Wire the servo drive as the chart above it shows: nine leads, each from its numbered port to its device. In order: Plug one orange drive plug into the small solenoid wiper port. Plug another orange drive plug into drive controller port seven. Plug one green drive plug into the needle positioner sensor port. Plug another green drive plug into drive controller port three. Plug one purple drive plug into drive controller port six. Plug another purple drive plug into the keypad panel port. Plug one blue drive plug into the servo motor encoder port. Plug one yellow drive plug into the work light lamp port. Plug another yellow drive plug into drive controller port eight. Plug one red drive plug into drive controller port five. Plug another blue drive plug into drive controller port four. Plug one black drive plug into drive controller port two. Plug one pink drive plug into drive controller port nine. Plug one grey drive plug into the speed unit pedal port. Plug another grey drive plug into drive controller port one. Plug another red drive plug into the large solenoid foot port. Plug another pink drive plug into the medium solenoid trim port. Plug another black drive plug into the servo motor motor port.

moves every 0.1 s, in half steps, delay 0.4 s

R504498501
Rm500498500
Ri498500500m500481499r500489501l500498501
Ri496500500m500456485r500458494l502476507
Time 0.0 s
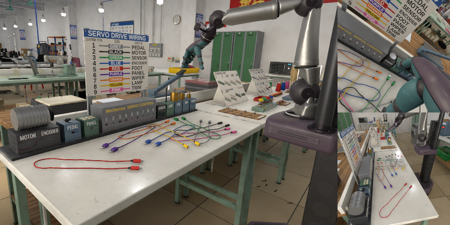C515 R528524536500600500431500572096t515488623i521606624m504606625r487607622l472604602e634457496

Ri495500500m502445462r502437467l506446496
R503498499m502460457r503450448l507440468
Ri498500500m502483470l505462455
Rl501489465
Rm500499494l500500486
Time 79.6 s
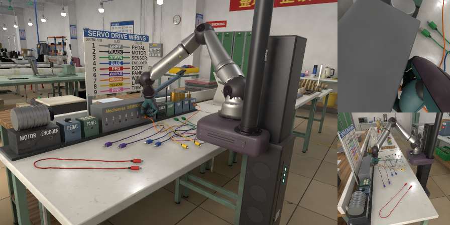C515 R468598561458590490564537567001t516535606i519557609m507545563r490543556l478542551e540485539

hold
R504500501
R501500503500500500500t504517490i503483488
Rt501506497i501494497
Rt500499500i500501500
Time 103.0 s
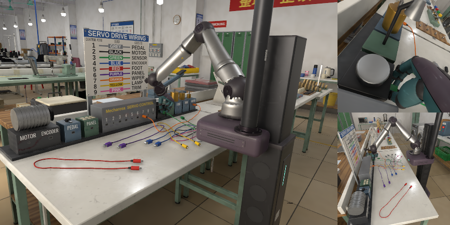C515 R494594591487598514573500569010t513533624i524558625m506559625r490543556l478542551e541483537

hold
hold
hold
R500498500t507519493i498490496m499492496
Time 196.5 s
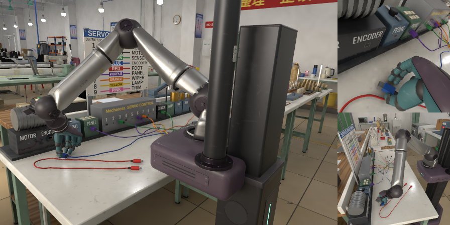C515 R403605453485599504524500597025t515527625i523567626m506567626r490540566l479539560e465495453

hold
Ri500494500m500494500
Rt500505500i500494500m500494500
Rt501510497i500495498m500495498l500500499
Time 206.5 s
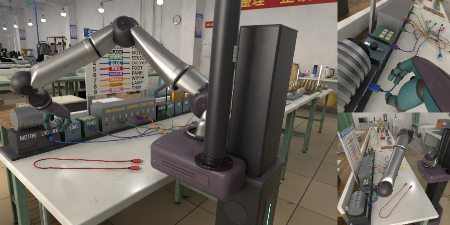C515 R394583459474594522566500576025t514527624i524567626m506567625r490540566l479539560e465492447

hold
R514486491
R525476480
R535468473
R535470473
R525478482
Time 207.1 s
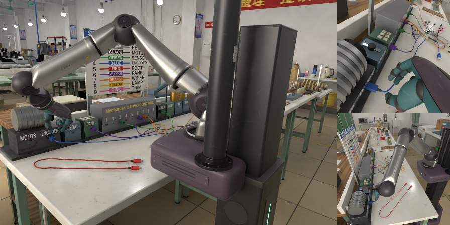C515 R394583459474594523566500575025t514527624i524567626m506567625r490540566l479539560e465492446

hold
hold
hold
hold
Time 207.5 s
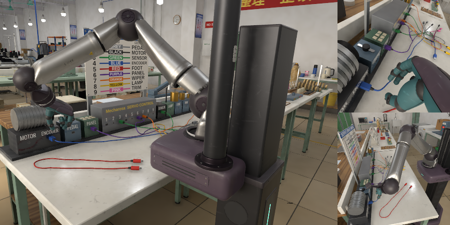C515 R399579455474594523566500576025t514527624i524567626m506567625r490540566l479539560e468488446

Rt501499501i500502500m500499500
Rt500491502i498511502m499493496
Rt500477502i497525502m499481478
Rt500468499i494531499m500479462
Rt501471497i495526496m500486461
Ri497514496m500497476
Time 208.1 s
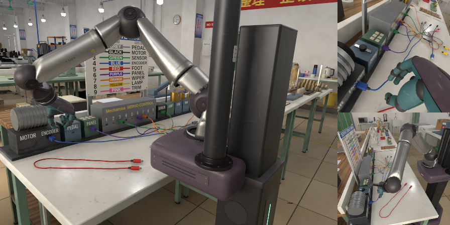C515 R400578454474594523566500575026t515526625i524568626m506566625r490540566l479539560e469487445

Rt500492498i496506498m501499490
Ri497502499m501500495
Rm501500496
hold
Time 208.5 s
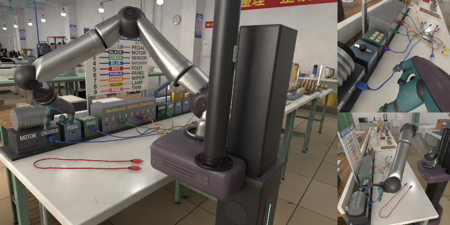C515 R400578454474594523566500575065t515493624i518603625m506543583r490540566l479539560e469487445

hold
R523502507500484500500t500515501i500488502
R548504515498466499500t500517499
R576508526499444497500t500515496i500487500
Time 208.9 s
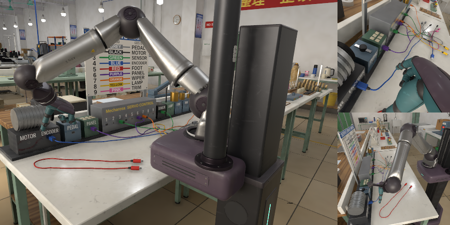C515 R400578454474594523566500575072t515488623i515606623m506543576r490540566l479539560e469487445

R592508533497430497500t500510490i500489491
R604510537498420495500t501511485i500488486
R610510538498416495500t501511487i501489484
R613510536500414496500t501513492i501490490
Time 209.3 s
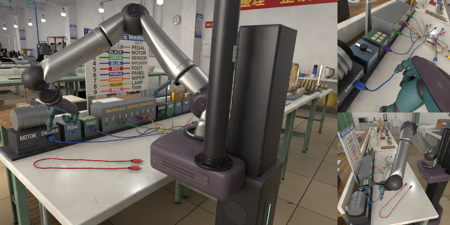C515 R404578455472594519557500582051t515503623i515594626m506544574r490540566l479539560e472484446

R613508536500414496500t501510497i501490496
R613508535500414496500t501504499i501494499
R611510534500416494500i500495500
R601510528500426494500t500499500i500497500
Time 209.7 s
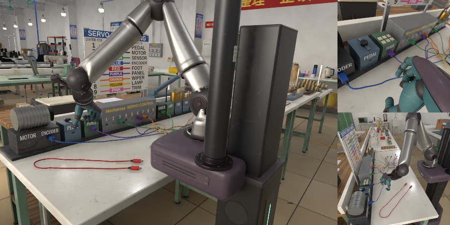C515 R422580462469595503509500600026t516519607i516576608m506544574r490540566l479539560e496468450

R585510523500436496500
R574508519500444496500
R568508519501450496500t500505499i501495498m500500498r500500498l500500498
R564506517501452496500t500502499i500498499m500500499r500500499l500500499
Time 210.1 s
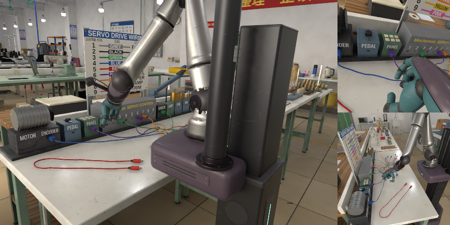C515 R437581467472596491468499595018t517523606i517569608m506544574r490540566l479539560e512462446

R562506518501454498500t501505499i501496499m500500498r500500498l500501498
R559504519501454498500t500500501i499503501m500500501r500500501l500500501
R566504524503448499500
R575504528503440499500
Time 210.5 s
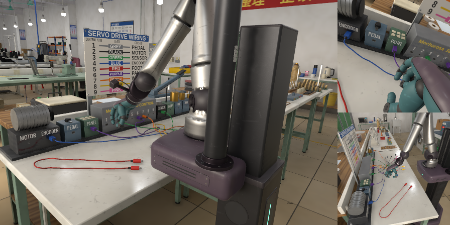C515 R449583470479596484439500580014t517525606i518566607m506544573r490540565l479539559e524460445

R586504532504432500500
R598506535504424500500
R604508535504418500500
R606510536504416500500
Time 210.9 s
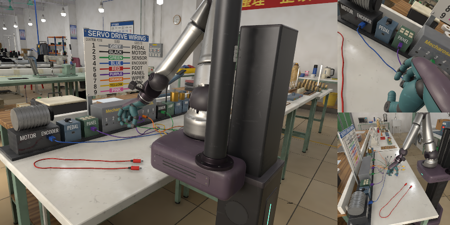C515 R461584473487597478417501556015t517526606i517568607m506543574r490540566l478539559e546466459

R607510534504414500500
R607510534504414501500
R608510532504414501500
R608514532504414501500
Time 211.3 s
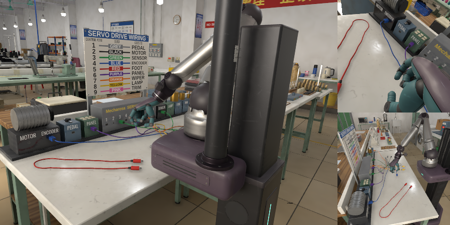C515 R478586479497597478401500514015t517526607i517568607m506543574r490540566l478539559e572482467

R602526530504416500500
R595546527503422499500
R581564524503432499500e510564540
R566572518500446500500
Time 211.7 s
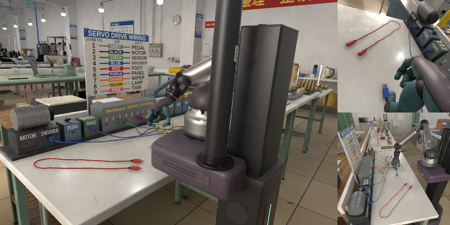C515 R496587485506598482406499466015t517526607i517568607m506543574r490540566l478539559e585496470

R547562512500460500500
R526540506
hold
R503506499501496498500
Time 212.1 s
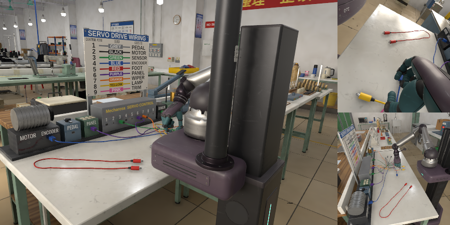C515 R510596490511599487427500432015t517526607i517568607m506543574r490540566l478539559e588507475

hold
hold
hold
hold
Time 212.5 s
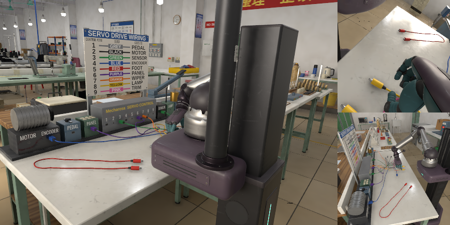C515 R514601491513598488434500425015t517526607i517568607m506543574r490540566l478539559e588510478

R497500497
R495500496
hold
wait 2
R512512487498504499500
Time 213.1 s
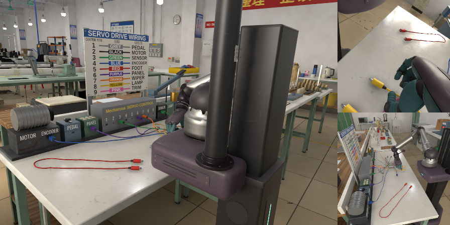C515 R514601491513598488434500425015t517526607i517568607m506543574r490540566l478539559e587510478

R523524479497508497500
R529534475497508497500
R526538478497506497500
R517536485499504497500
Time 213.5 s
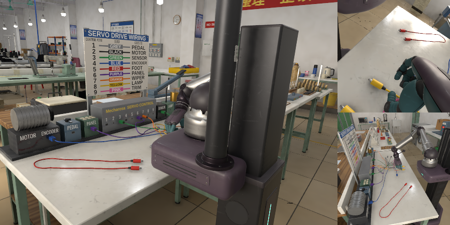C515 R513602491513598488434500425015t517526607i517568607m506543574r490540566l478539559e587510478

R508530490
R502520494
R501510496
hold
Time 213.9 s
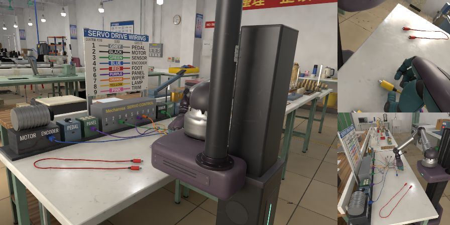C515 R518607487515598486431500428015t517526607i517568607m506543574r490540566l478539559e590511477

Rt501505500i501495500
hold
Ri501495500
Rt500502500i500495500
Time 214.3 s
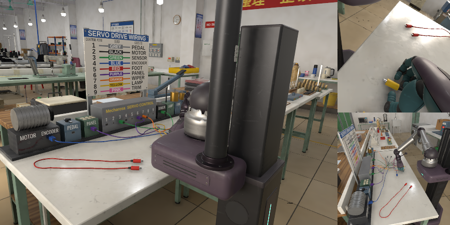C515 R518610486515598486431500428015t517526606i517568607m506543574r490540566l478539559e590513477

Ri500495500
Rt500502500i501495500
Rt500503500i501495500
Ri500499500
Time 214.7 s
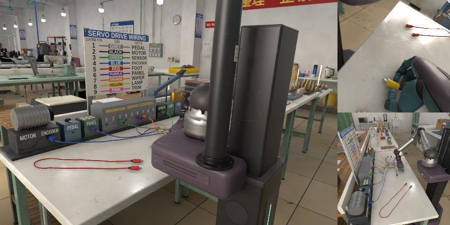C515 R519610486515598486431500428007t518531606i518562608m506543574r490540566l478539559e590513477

Rt500503498i500497498m500500499r500500499
Rt501506496i501493495m500500497r500500497l501501498
Rt501509495i502490494
Rm500500497r500500497l501501497
